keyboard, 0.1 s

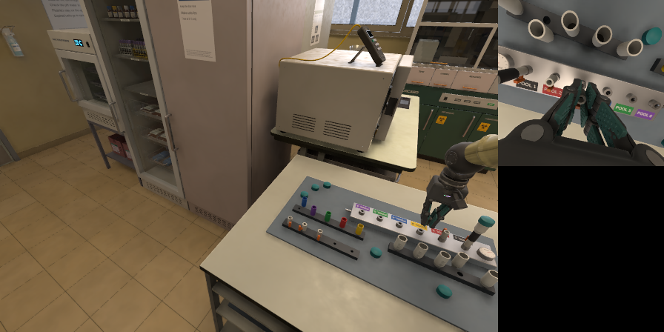R 584 564 529, 0 100 0, -86 0 50, 11. Base. Camera 671, 0 56 83, 100 0 0

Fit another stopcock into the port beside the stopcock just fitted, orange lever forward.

> f2 x10
